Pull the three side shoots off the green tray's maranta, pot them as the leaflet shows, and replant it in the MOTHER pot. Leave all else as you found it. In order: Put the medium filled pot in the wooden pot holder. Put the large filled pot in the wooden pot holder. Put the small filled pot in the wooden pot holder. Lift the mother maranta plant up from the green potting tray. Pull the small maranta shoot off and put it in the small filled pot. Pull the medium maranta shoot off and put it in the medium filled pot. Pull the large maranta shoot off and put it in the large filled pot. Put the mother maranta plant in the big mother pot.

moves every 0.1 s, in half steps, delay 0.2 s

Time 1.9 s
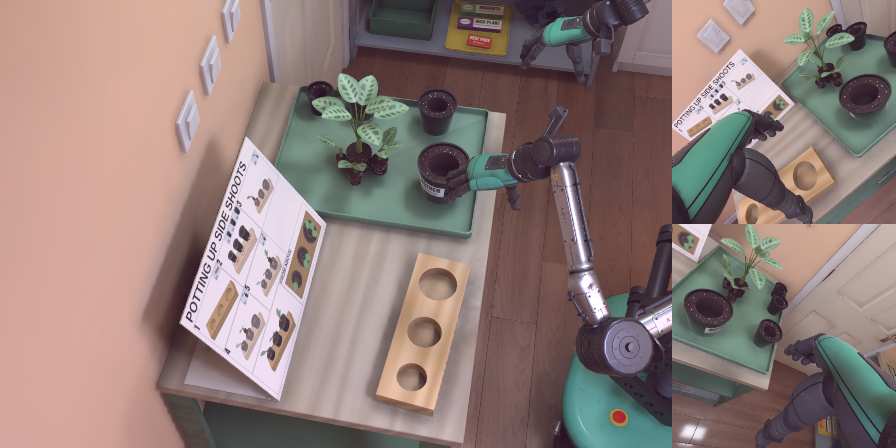C555 R603820572500600500408500540096t515488623i521606624m504606625r487607622l472604602e683804618 L560820492500600499592499460096t515512623i521394624m504394625r487393622l472396602e603815412

hold
B502502504
B507509513
R498500498 L498500498 B514518525
B521526537
B527533548
B531540557
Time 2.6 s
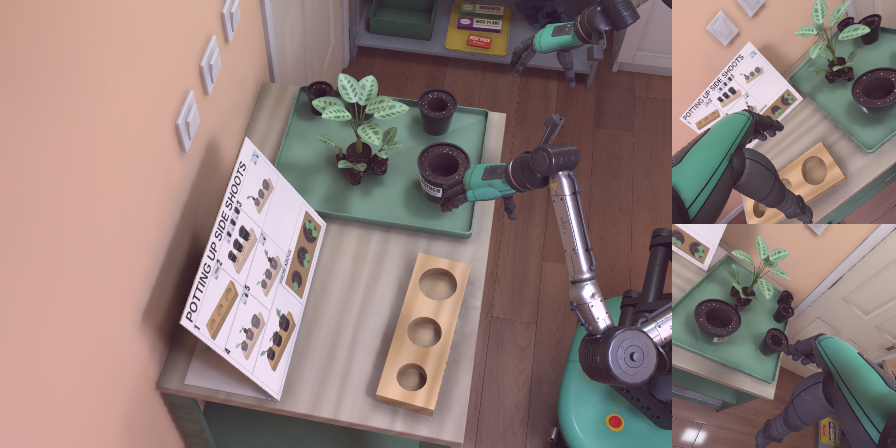C555 R592820563500600499406500534096t515488623i521606624m504606625r487607622l472604602e668805613 L554820480500600499594500466096t515512623i521394624m504394625r487393622l472396602e601815402

B533545563
B534547566
B535546566
B534544564
B531540558
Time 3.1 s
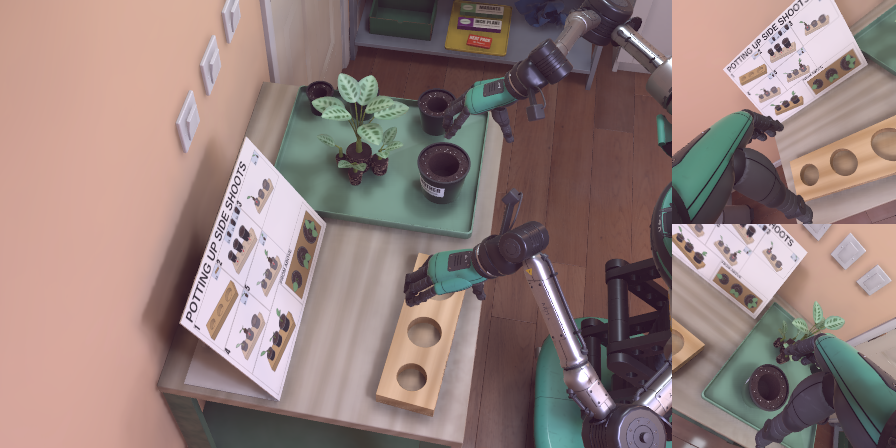C555 R554820520500600500401500512096t515488623i521606624m504606625r487607622l472604602e618805587 L536820431501600500599499488096t515512623i521394624m504394625r487393622l472396602e601815367

B526535549
B521527539
B515519528
B508509514
hold
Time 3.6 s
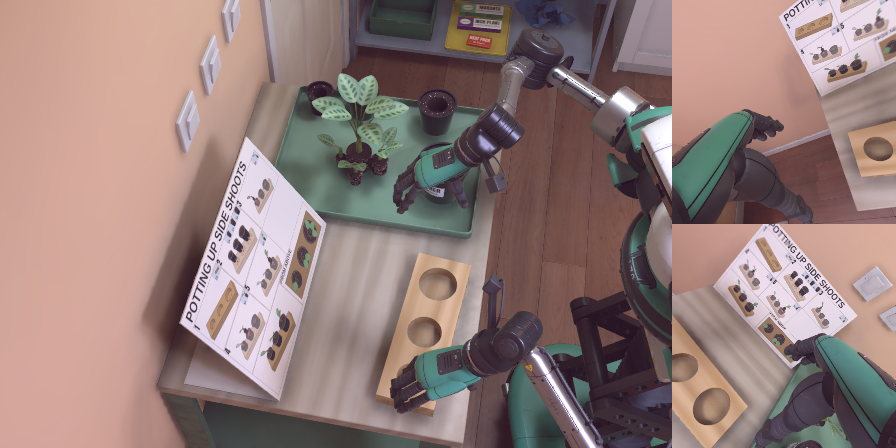C555 R534820485500600500400500495096t515488623i521606624m504606625r487607622l472604602e587804562 L531821394501600500600499505096t515512623i521394624m504394625r487393622l472396602e605815342

hold
hold
hold
hold
hold
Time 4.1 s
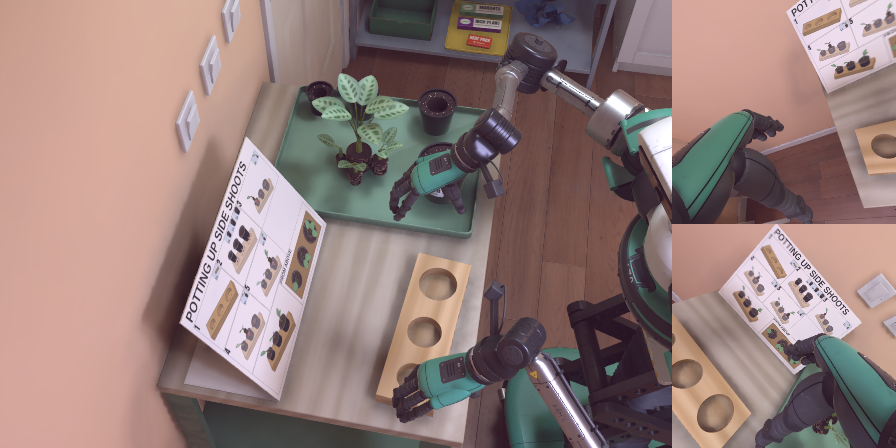C555 R534820485500600500400500495096t515488623i521606624m504606625r487607622l472604602e585804561 L531820394500600500600500505096t515512623i521394624m504394625r487393622l472396602e605815341

hold
hold
hold
hold
hold
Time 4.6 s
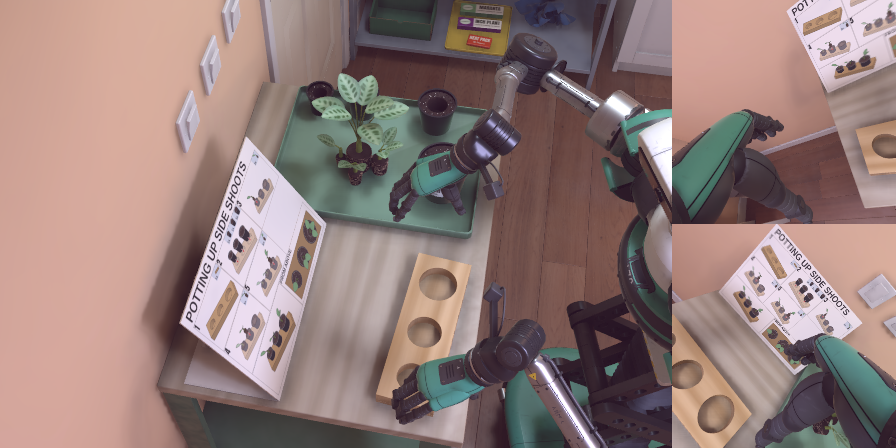C555 R534820485500600500400500495096t515488623i521606624m504606625r487607622l472604602e586805561 L531820394500600500600500505096t515512623i521394624m504394625r487393622l472396602e605815341

Rr500497501
Ri501500500m501500500r500476499l501488505
Ri502500500m502500500r501442481l504457504
Ri502500500r502442455l507438480
Rr502465452l505452456
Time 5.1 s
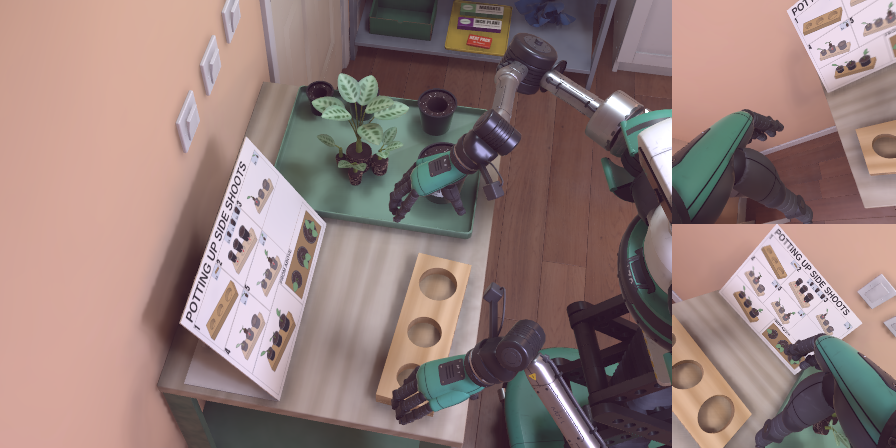C555 R534820485500600500400500495096t515488623i522605624m505606625r487588622l473595606e586805561 L531820394501600500600499505096t515512623i521394624m504394625r487393622l472396602e605815341

Rr501491470l502481458
Rr501499490l500499480
Rl501501495
R499500506500502500500t500504501i500496501m500496500r500501495l501501496
R497498527498506500500i500495501m500498500
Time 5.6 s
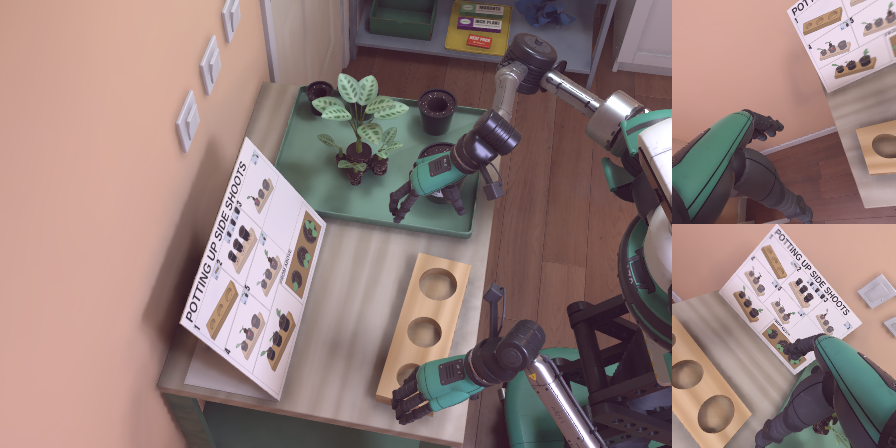C555 R534820485500600500400500495096t515488623i523606624m506606625r490540571l478538563e586805561 L531820394501600500600499505096t515512623i521394624m504394625r487393622l472396602e605815341

R493498554498510500500i500498501m500497500r500500498l500500498
R490498583496516503500r500500499
R487498602494520503500
R485496610494522503500
R483496613496522501500
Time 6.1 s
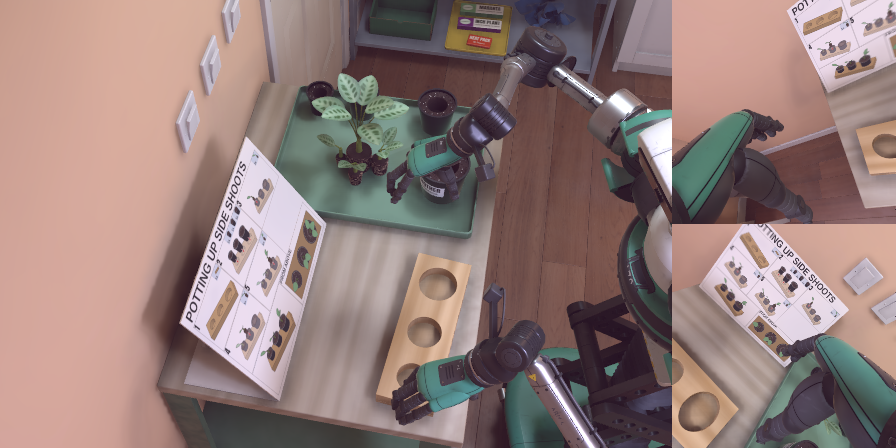C555 R532820500498600497400499506095t515492624i523602625m506603625r490540566l479539560e595807570 L531820394501600500600499505096t515512623i521394624m504394625r487393622l472396602e605815341

R483496613496522503500
R483498611496522503500
R485498612494522503500
R485498612494522503500
R485496612496524503500
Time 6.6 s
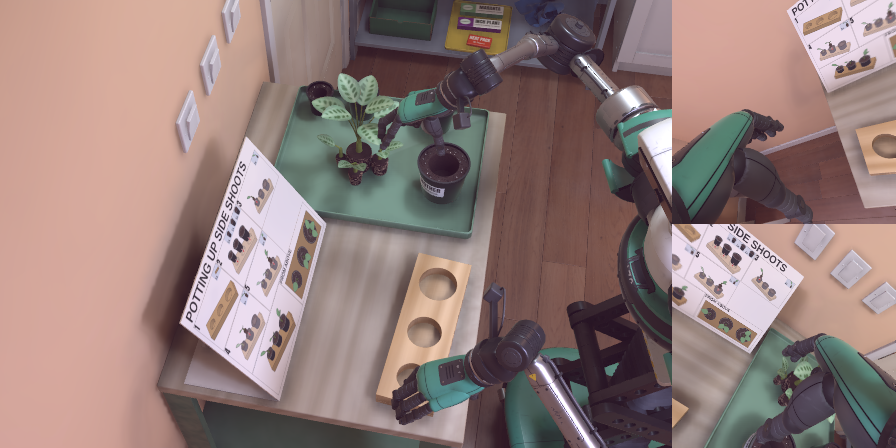C555 R528820529496600493403498525095t515492624i523602625m506602625r490540566l479539560e611809579 L531820394501600500600499505096t515512623i521394624m504394625r487393622l472396602e605815341

R483496611496524503500
R483498611496522503500
R485500612494522503500
R483508613494524503500
R480518609494524503500
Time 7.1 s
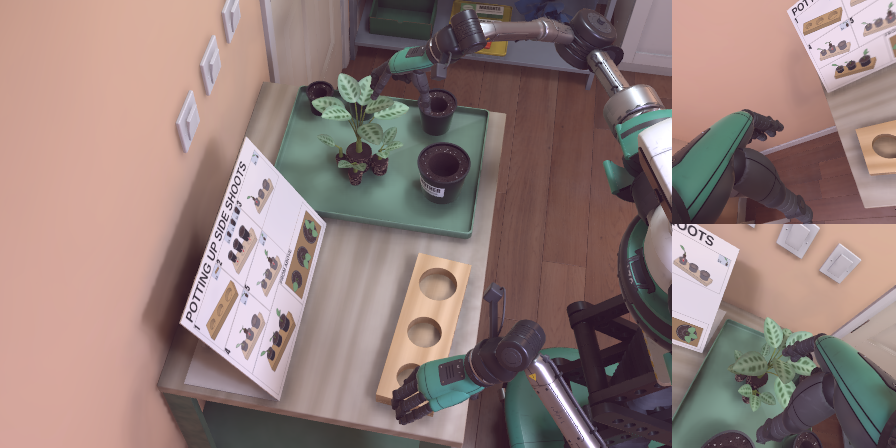C555 R524819559492599489411497545095t515492624i523602625m506602625r490540566l479539560e621810583 L531820394501600500600499505096t515512623i521394624m504394625r487393622l472396602e605815341

R477532603496524503500
R476544598496526503500
R475558590496526503500
R474568584494524503500
R473578576494524503500
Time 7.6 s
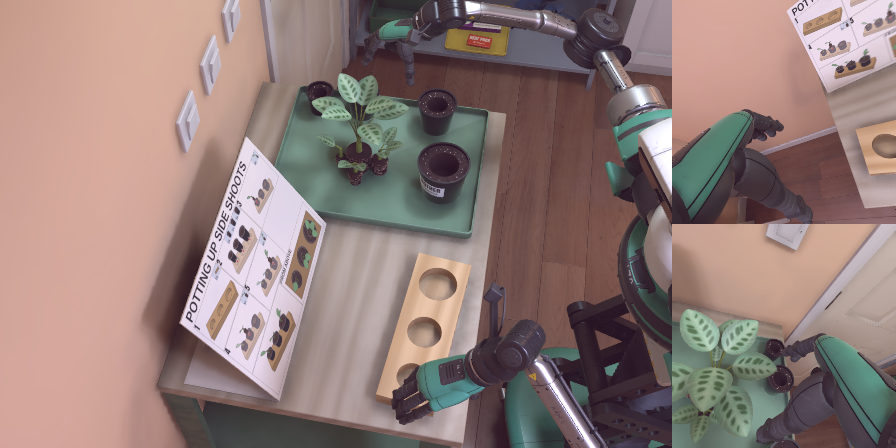C555 R518828585487598486423498563095t515492624i523602625m506602625r490540566l479539560e623811584 L531820394500600500600500505096t515512623i521394624m504394625r487393622l472396602e605815341

R471582568497524505500
R470582562497522505500
R473576555496520503500
R479560544498516502500
R487540529498510502500e485502496
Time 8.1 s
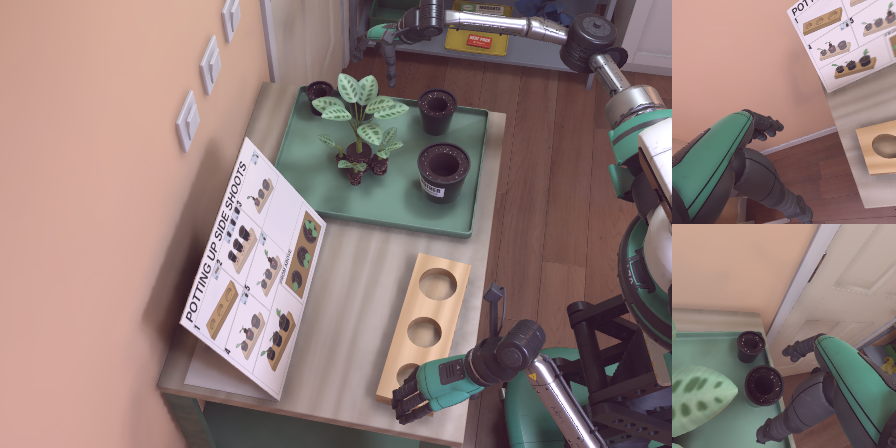C555 R511849603482597485437500578095t515492624i523602625m506602625r490540566l479539560e620814583 L531820394500600500600500505096t515512623i521394624m504394625r487393622l472396602e605815341

R494518511e496496499
hold
hold
hold
R500500500
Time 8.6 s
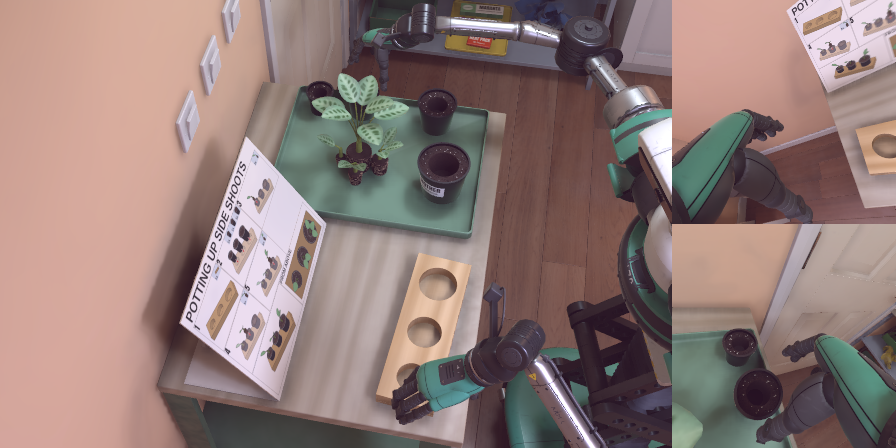C555 R509854607480597485440500580095t515492624i523602625m506602625r490540566l479539560e618815582 L531820394501600500600500505096t515512623i521394624m504394625r487393622l472396602e605815341

hold
R498510498
R495524493
R492538489
R490544488
R490540492
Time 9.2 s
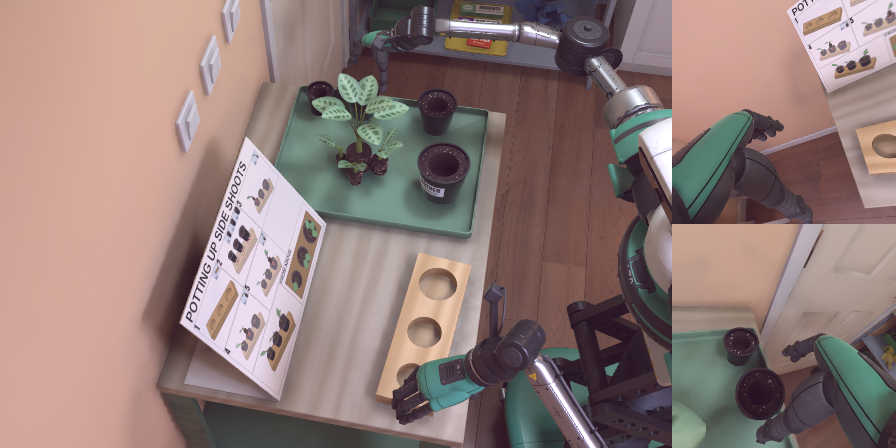C555 R508857606480597485440500580095t515492624i523602625m506602625r490540566l479539560e618815582 L531820394500600500600500505096t515512623i521394624m504394625r487393622l472396602e605815341

R493534493
R495528495
R495524495
R497516496
hold
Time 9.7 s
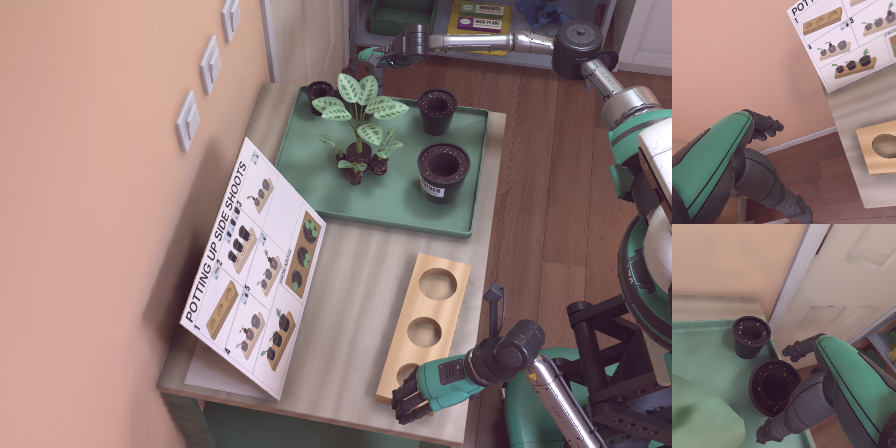C555 R506867604480597485440500580095t515492624i523602625m506602625r490540566l479539560e616817581 L531820394501600500600499505096t515512623i521394624m504394625r487393622l472396602e605815341

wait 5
R500498500
hold
hold
Rt500502501i500501500m500499500
Rt500508500i500495500m500493500
Rt500513500i500490500m500488500
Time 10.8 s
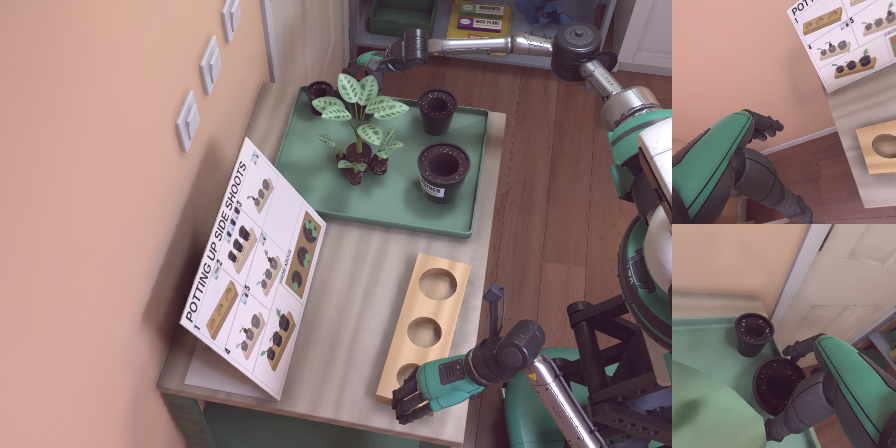C555 R506868604480597485440500580095t515492624i523602625m506602625r490540566l479539560e615817581 L531820394501600500600499505096t515512623i521394624m504394625r487393622l472396602e605815341

Rm500488500
Rt500510500i501496498m501488500
Rt500506500i501494499m501495500
Rt500504500i500501500m500499500
Rt500511500i500499501m500496500r500500499l500500499
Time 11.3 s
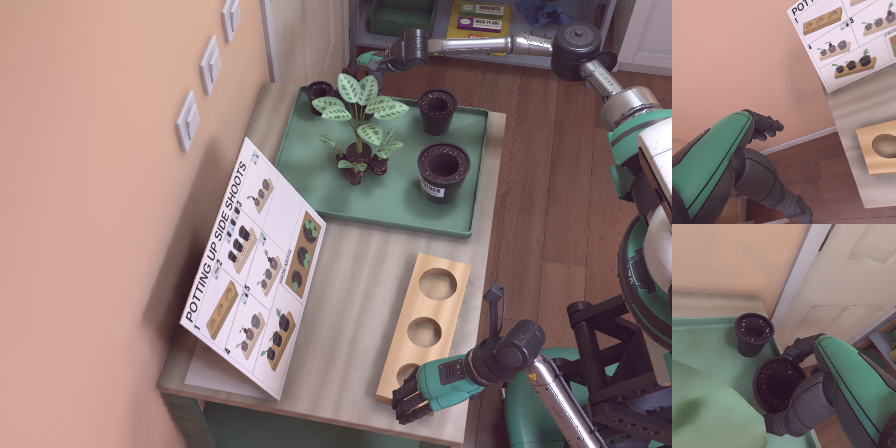C555 R506868604480597485440500580069t515505624i524590625m507588625r490540566l479539560e615817581 L531820394501600500600499505096t515512623i521394624m504394625r487393622l472396602e605815341

Rt501518499i499495501m500492499r500500497l501500497
Rt501521499i499492501m500490499
R500498500m500489498r500500497l501501497
R500482500i499491500m500489498r500500497
R502460500r500500497l500500498
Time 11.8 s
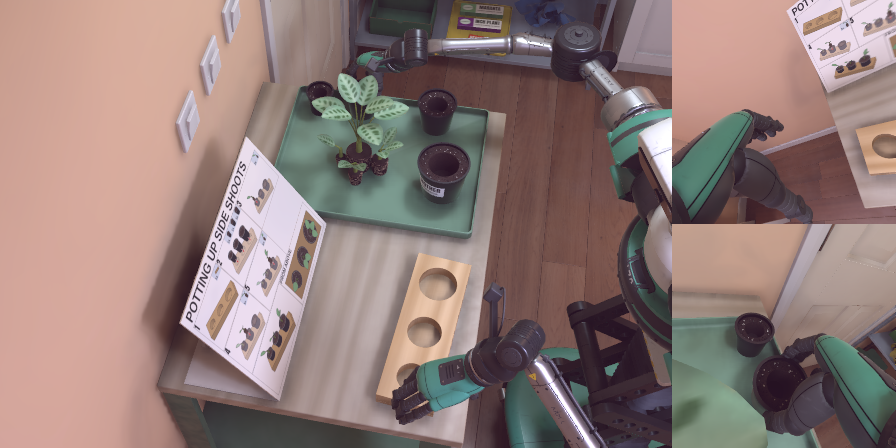C555 R506868604480597485440500580067t516508625i524591626m506589625r490540563l479539556e615817581 L531820394501600500600499505096t515512623i521394624m504394625r487393622l472396602e605815341

R509438494500498500500r500500497l500500498
R520426488500496500500
R537416479500490500500t500520498m500490499r500501497l500501498
R553412468500486500500
R563410463500482500500
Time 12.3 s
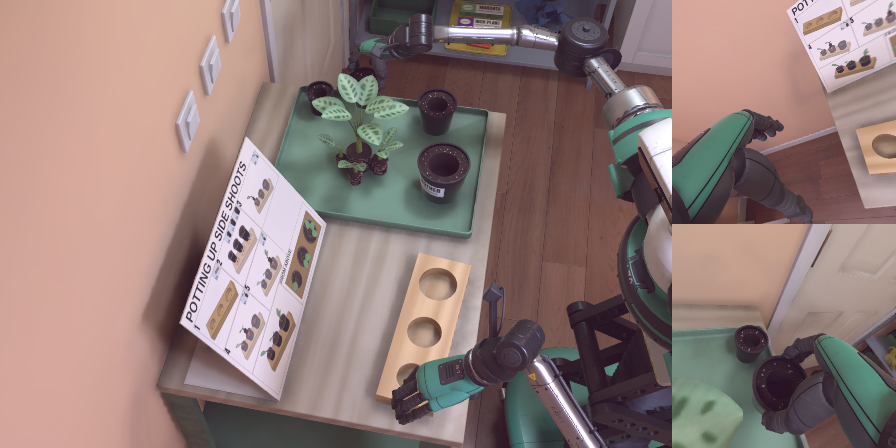C555 R509855602480597485439500579066t516508625i523590626m506588625r490540559l479540554e618815582 L531820394501600500600499505096t515512623i521394624m504394625r487393622l472396602e605815341

R566410462500482498500i500492500r500501499l500501498
R566410462500482498500
R564410460498482498500
R563414452498480498500r499501499
R561422441498478498500
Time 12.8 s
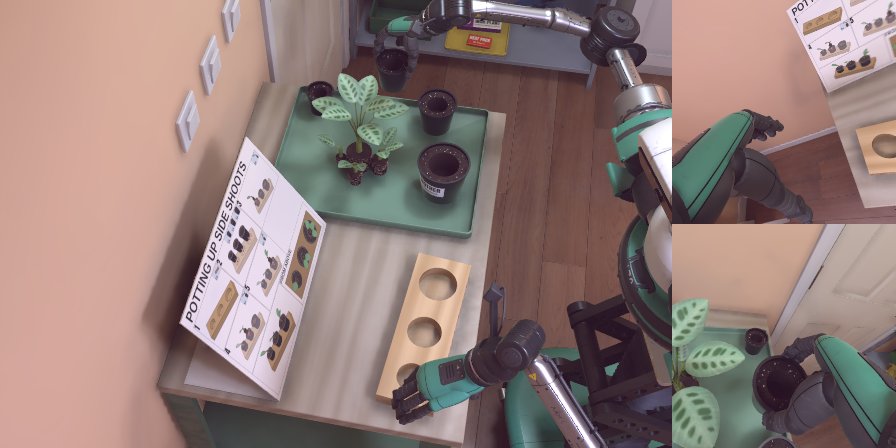C555 R525832593483597483428499569066t515508625i524590625m506588625r490542557l478541551e632811585 L531820394501600500600499505096t515512623i521394624m504394625r487393622l472396602e605815341

R552440424500476500500
R541462408500476500500
R525488396500478498500e498506502
R511510390498480498500
R500526386498480498500
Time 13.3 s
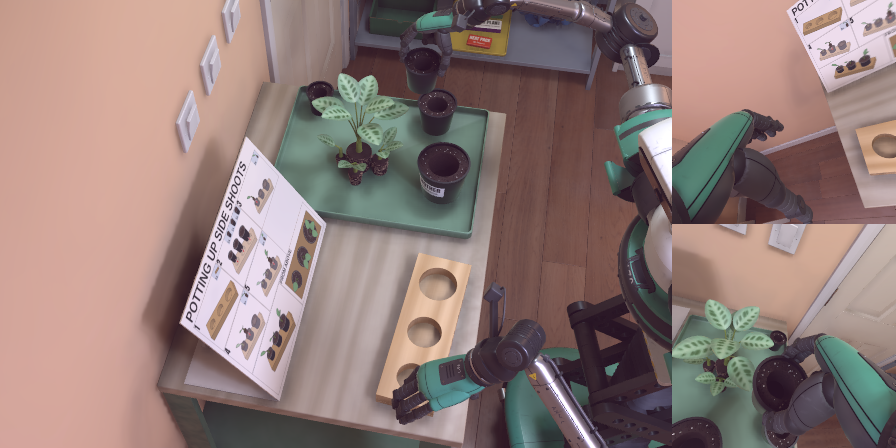C555 R538817574486597480416499554066t515508625i524590625m506588625r490542556l478541551e640809585 L531820394501600500600499505096t515512623i521394624m504394625r487393622l472396602e605815341

R498536387498480498500
R497536389500482500500
R495536391500482500500
R495536389498482500500
R495538389498482500500
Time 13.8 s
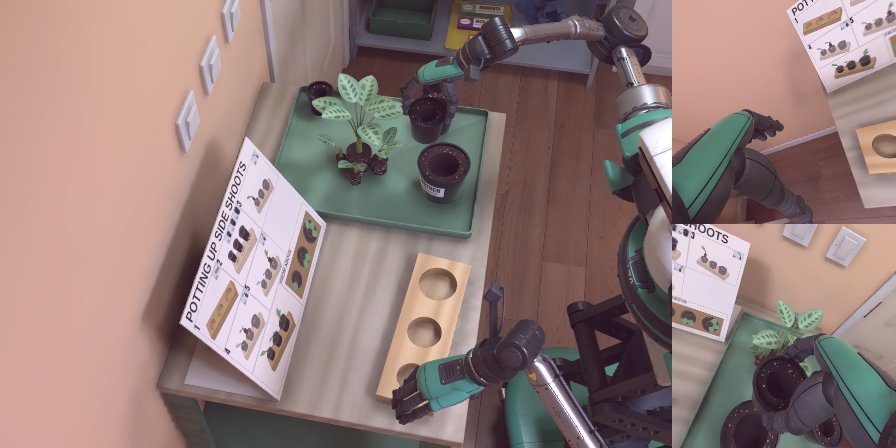C555 R538825542491597478407500537066t515508625i524590625m506588625r490542556l478541551e633810585 L531820394501600500600499505096t515512623i521394624m504394625r487393622l472396602e605815341

R495538389500482500500
R495536391500482500500
R497536391498482500500t502519498r500501499
R497536391498482500500e428504474
R497536389500482500500e423506469
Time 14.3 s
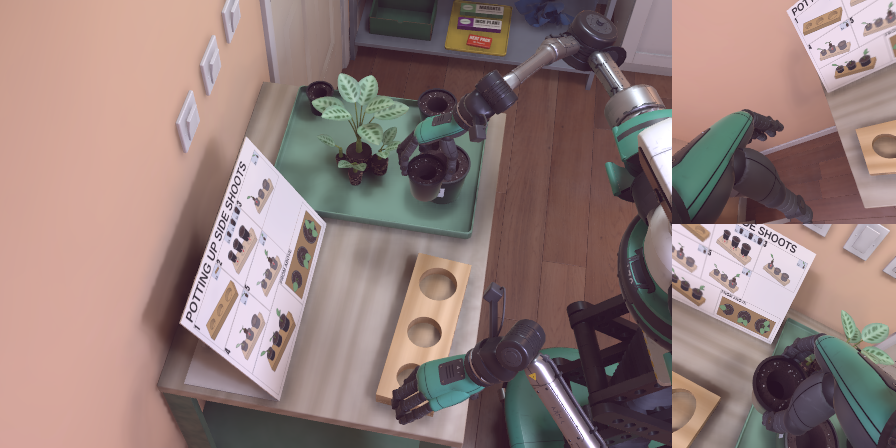C555 R536835513494597477402500522066t515508625i524590625m506588625r490543556l478541551e617812582 L531820394501600500600500505096t515512623i521394624m504394625r487393622l472396602e605815341

R495534391500482500500
R495538391500482500500
R495536391498482500500
R495536391498484500500
R495536391500484500500
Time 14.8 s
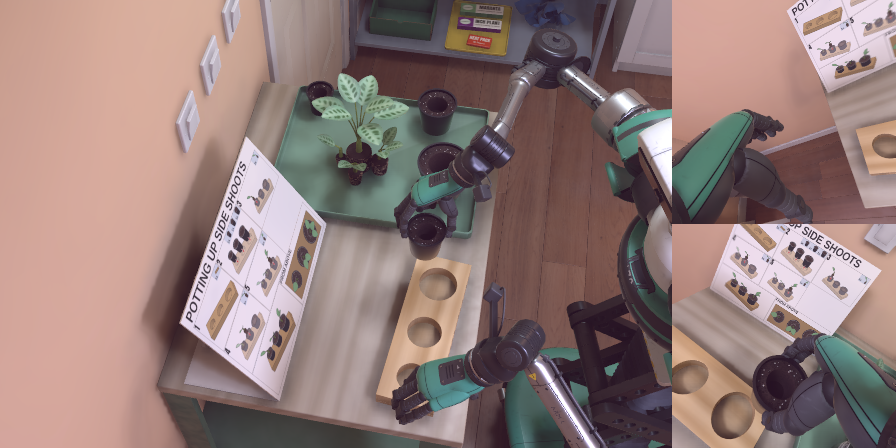C555 R534845484499597476400500506066t516508624i524590625m506588625r490543556l478541551e596816571 L531820394501600500600500505096t515512623i521394624m504394625r487393622l472396602e605815341

R498536393500484502500
R496534397498482502500
R497528413498486500500
R497520436498490500500
R498510464
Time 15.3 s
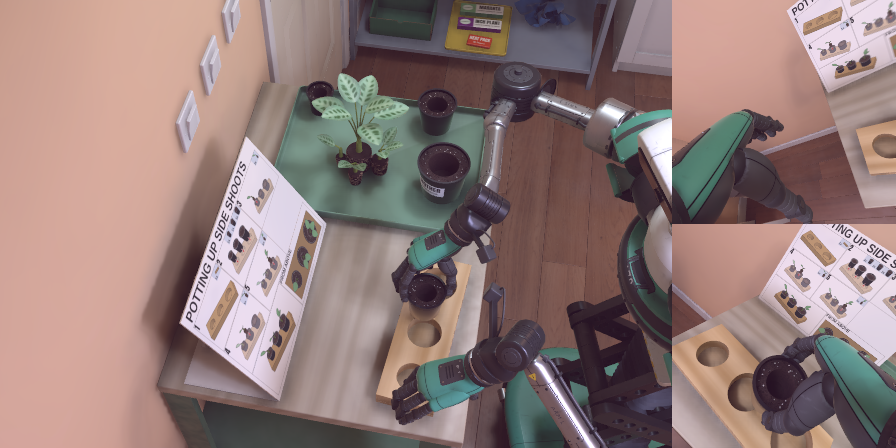C555 R533855457503597476400501491066t516508624i524590625m506588625r490543556l478541551e580821553 L531820394501600500600499505096t515512623i521394624m504394625r487393622l472396602e605815341

R500504488500498502500
hold
hold
R500510502498500498500
R500524502497500494500
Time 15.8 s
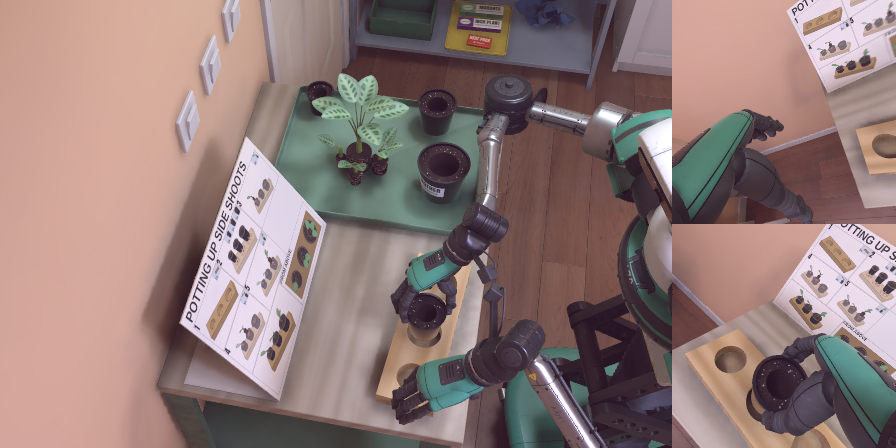C555 R533856453503597476401500489066t516508624i524590625m506588625r490543556l478541551e577821550 L531820394501600500600500505096t515512623i521394624m504394625r487393622l472396602e605815341

R501530504
R501528504
R502524502t500519498e502502502
R502524500
R500524500
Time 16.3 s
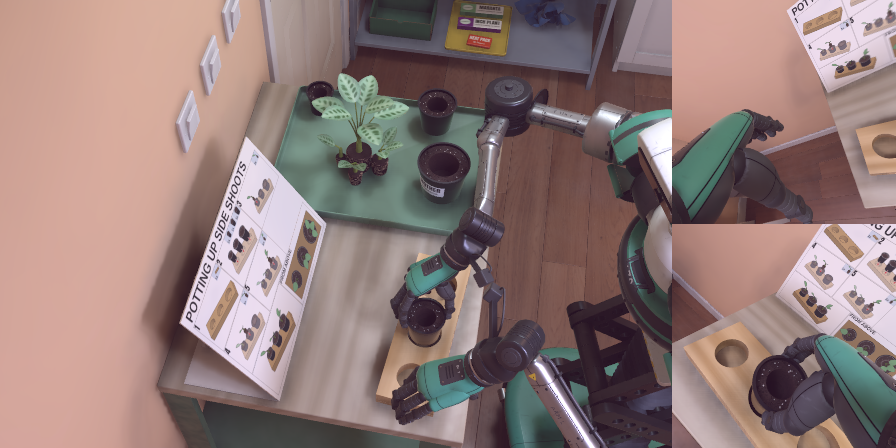C555 R533863453505597475401502489066t516508624i524590625m506588625r490543556l478541551e578824551 L531820394501600500600499505096t515512623i521394624m504394625r487393622l472396602e605815341

R500524500
R500512500
hold
hold
R500500500t500515499i500494500m500492499
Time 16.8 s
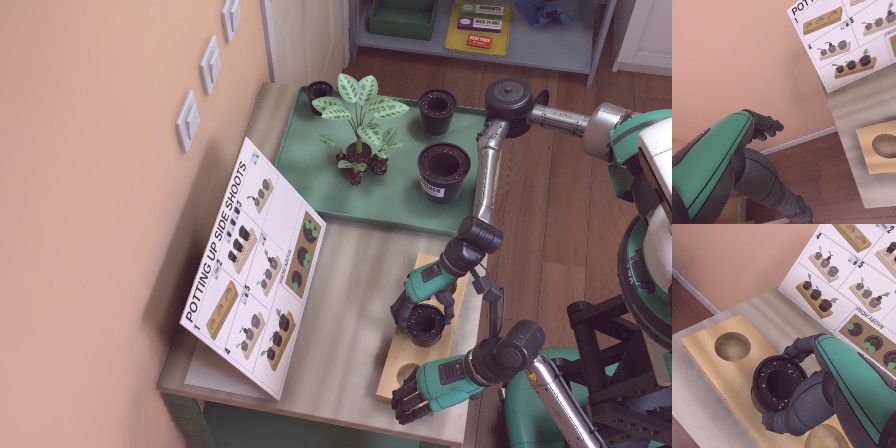C555 R533868453505597475401502489066t515508624i524590625m506588625r490543556l478541551e579825551 L531820394501600500600499505096t515512623i521394624m504394625r487393622l472396602e605815341

Rt500505500i500498500m500497500
Rt500499500i500501500m500501500
R500496502t500499500
R501478504t500499500i500502500m500502500
R499456508t500498500i500503500m500502500
R499440516t500493500i500506500m500506500r500499501l500499501
R501438526502502500500t500486500i499507501m500512500r500499502l501497503
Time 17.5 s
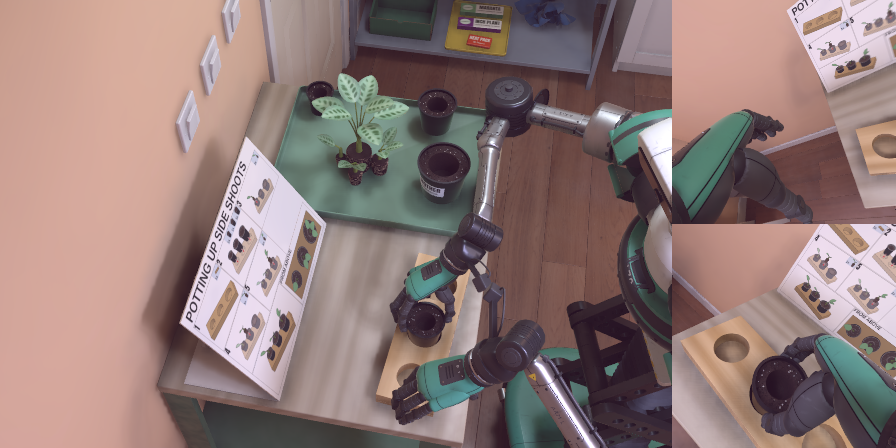C555 R533863454505597475401502489072t515504624i524593625m506591625r490543556l478541551e579824552 L531820394501600500600499505096t515512623i521394624m504394625r487393622l472396602e605815341

R504448544502510500500t500484498i500510499m500515500r500498506l500499504
R507464566500518500500t500491498i500507498m500509500r500499504l501499503
R509478588500524500500t500497499l501500506
R514488603500528500500i500503499r500498503
R517492609500530500500r500498503
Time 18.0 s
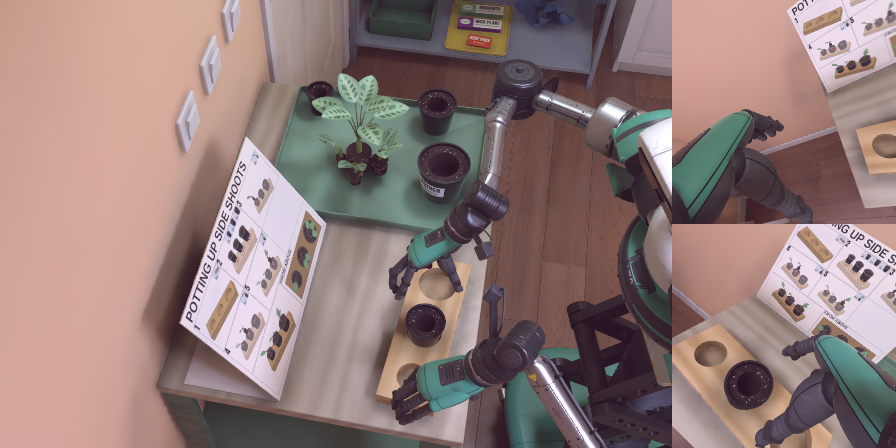C555 R534852468502597475400502500096t515488623i524602626m506606625r490541561l479539556e585818561 L531820394501600500600499505096t515512623i521394624m504394625r487393622l472396602e605815341

R517494609502530498500r500499503
R515494609502530498500
R513492609502530500500
R515494609502530500500r500501501
R515494609502528500500r500501501
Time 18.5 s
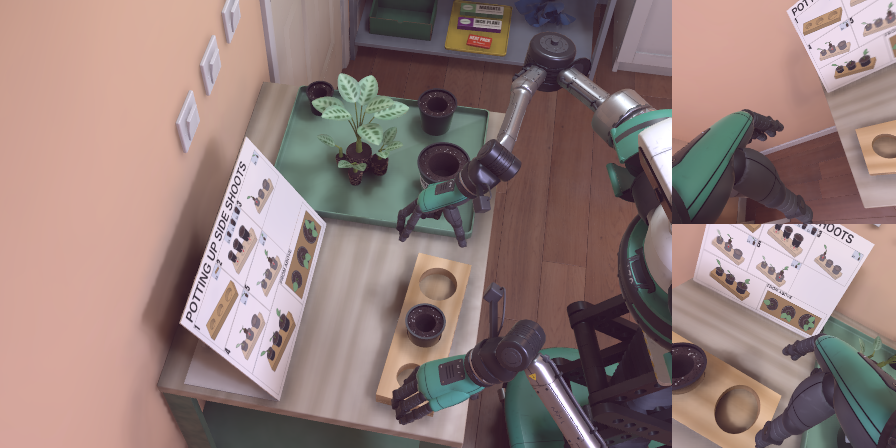C555 R538850496495597476404502527096t515488623i524604625m506606625r490539565l479539559e605816577 L531820394501600500600499505096t515512623i521394624m504394625r487393622l472396602e605815341

R515496609500528500500r500501501
R515498609500530500500
R515500607502530500500
R515500607502530500500
R515502609502530500500
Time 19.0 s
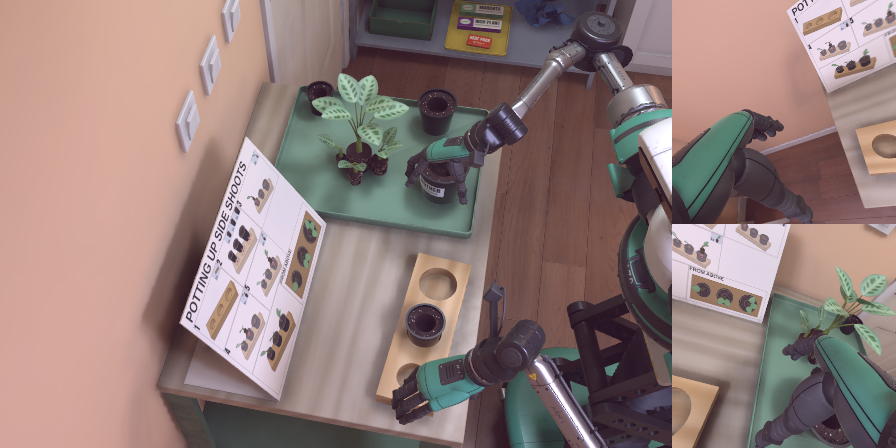C555 R542849525488597478414501552096t515488623i524604625m506606625r490540566l479539559e628812585 L531820394501600500600499505096t515512623i521394624m504394625r487393622l472396602e605815341

R515502609500530500500e574492503
R515502609500530500500e565498499
R515502609502530500500
R515502609502530500500
R515504607502530500500
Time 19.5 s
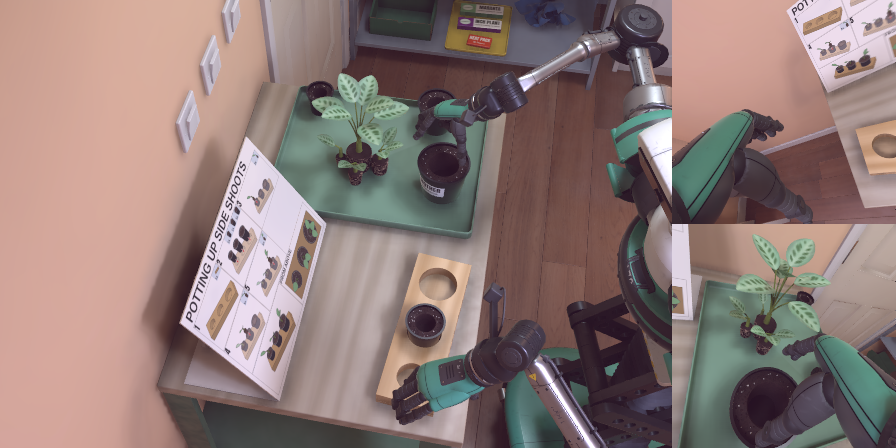C555 R546850553483597482431501573096t515488623i524604625m506606625r490540566l479539559e647810585 L531820394501600500600500505096t515512623i521394624m504394625r487393622l472396602e605815341

R515502607502530500500
R515502607502530500500
R512502605500528500500e524500496
R513504597500528500500e516504497
R511502577502522500500
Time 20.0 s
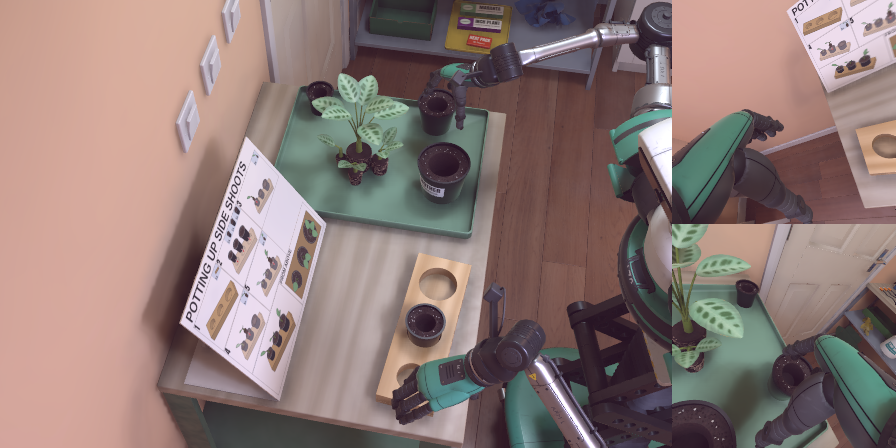C555 R550851582479597487453501588096t515488623i524604625m506606625r490540566l479539559e656808584 L531820394501600500600500505096t515512623i521394624m504394625r487393622l472396602e605815341

R507502554502516500500
R503500526
R501500508
hold
hold
